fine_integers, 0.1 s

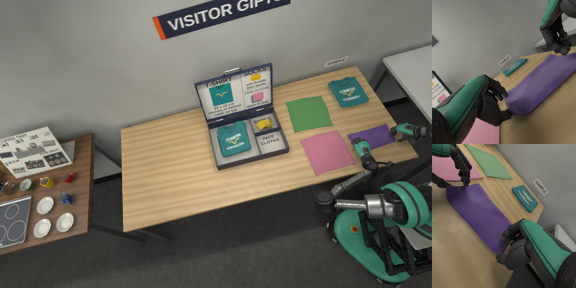R 462 -98 846, -1 -1 -100, 94 34 -1, 26, tips 15 26 124, 21 67 125, 4 67 125, -12 68 121, -28 70 109. L 473 113 839, 52 -13 -84, -82 18 -54, 26, tips 15 -26 124, 21 -67 126, 4 -67 125, -13 -67 122, -27 -69 109. Base. Camera -54 878 2270, 48 4 -87, -21 -96 -16
46167,-9810,84564,-17979,-25707,227,2572,1479,2642,12415,2074,6691,12492,398,6738,12499,-1248,6799,12142,-2765,6971,10921,47323,11281,83919,-17037,21279,-6299,2647,1462,-2586,12410,2097,-6742,12563,398,-6724,12528,-1260,-6749,12184,-2748,-6948,10925,0,0,0

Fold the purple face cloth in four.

45902,-9633,84528,-18628,-25432,50,2575,1471,2655,12415,2077,6685,12494,406,6737,12480,-1282,6823,12109,-2796,7005,10949,47364,11211,83895,-17037,21279,-6302,2666,1459,-2598,12409,2100,-6735,12564,398,-6717,12531,-1280,-6740,12198,-2777,-6905,10954,-1,-11,2
